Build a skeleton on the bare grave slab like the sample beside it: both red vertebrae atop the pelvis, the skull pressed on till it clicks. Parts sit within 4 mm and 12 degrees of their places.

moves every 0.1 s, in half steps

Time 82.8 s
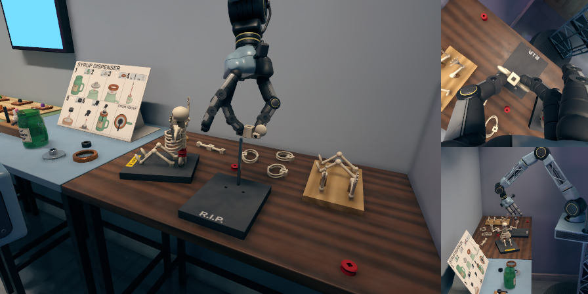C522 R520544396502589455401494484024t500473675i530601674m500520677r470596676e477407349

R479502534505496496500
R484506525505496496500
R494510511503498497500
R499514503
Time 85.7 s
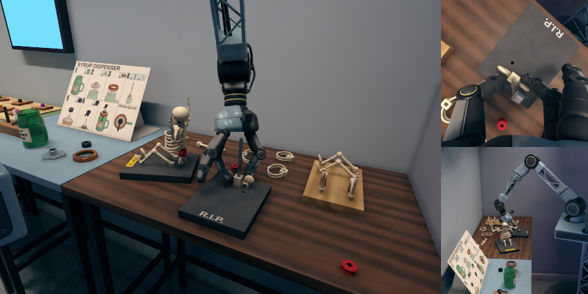C522 R517581402506591459402498481027t500472676i530601674m500522678r470595676e488425364

R500500500t500499499m500500499
Rm500501500
Rt500497500m500503500
Rt500497500m500503500
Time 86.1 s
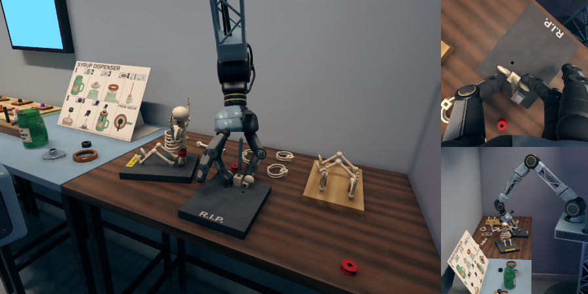C522 R517581402506591459402498481029t500471675i530601674m500523677r470595676e488425364

Rm500503500
Rt500499500i500509495m500503500r500511495
R500492500i500513491m500503500r500517491
R500480500i500517488r500517491
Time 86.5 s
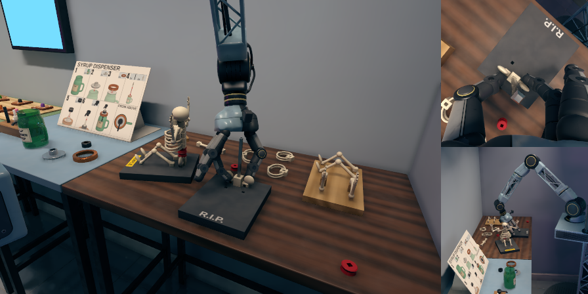C522 R517580402506591459402498481035t500468675i530609670m500527678r470603672e488425364

R502460495r500516489
R508440486r500514489
R520430473500502500500i500506495r500511491
R533434453503508501500i500505496r500507494
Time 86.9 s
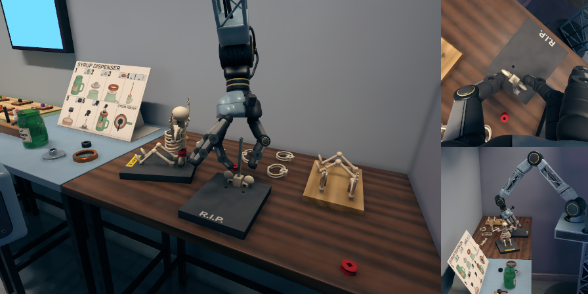C522 R518571400506591459402498481036t500468675i530617664m500528677r470619661e485418358

R551450433507516502500i500505496m500501501r500504497
R565466414513526501500i500505496
R571482401518536502500i500505495
R573494396522542500500i500504496
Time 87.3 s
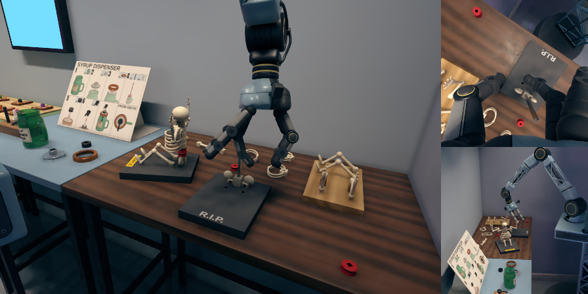C522 R529562385500594465400498495038t500468675i530621660m500529678r470625657e486410342

R575504396523544498500
R574516398524548495500i500503497
R572528399524548491500
R569536402522546489500
